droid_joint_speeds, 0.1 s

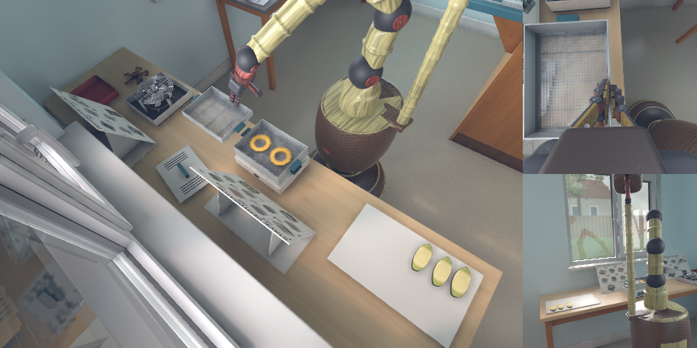R joints 24 -12 35 102 -31 43 77, 460 -300 935, 8 -42 -90, -99 -16 -1, 3. Torso joints 55. Base. Camera 851 485 1780, -25 -45 -86, -76 64 -11

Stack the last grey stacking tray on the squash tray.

[-0.50, -0.35, 0.02, 0.26, -0.07, 0.25, 0.52, 1.00, 0.000, 0.000, 0.000, 0.00]
